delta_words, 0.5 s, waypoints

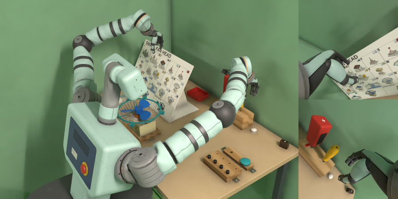R 395 806 1268, -1 100 0, 78 1 62, 39, tips 13 14 105, 20 65 105, 5 65 105. L 6 694 1545, 0 100 0, -61 0 -79, 28, tips 13 -11 104, 12 -68 105, 5 -37 62. Base. Camera 1006, -3 54 84, 100 5 0

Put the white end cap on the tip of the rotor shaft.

R right 43 down 149 near 3 cw 6 tipright 1 open 1t500500500i500500500m500500500 L right 0 tipaway 0 open 1t499500500i500500500m500500500 B500500500
